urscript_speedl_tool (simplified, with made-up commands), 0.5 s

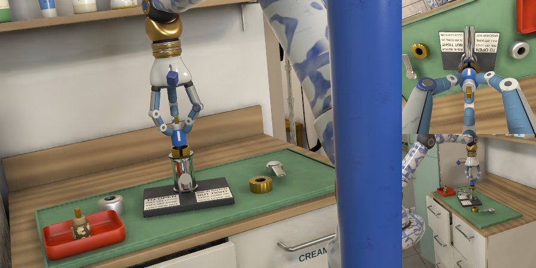R -78 232 980, 0 100 0, -92 0 40, 25, tips 0 -21 146, 18 11 146, -18 11 145. Base. Camera 1278, -3 25 97, 99 12 0

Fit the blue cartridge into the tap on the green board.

speedl(in_tool([0.000, -0.003, 0.017, 0.02, 0.01, 0.01]), a=5)
rq_move(236)
set_thumb([0.000, -0.002, 0.002])
set_index([0.004, 0.002, 0.002])
set_middle([-0.002, 0.002, 0.002])
set_base([0.000, 0.000, 0.000])
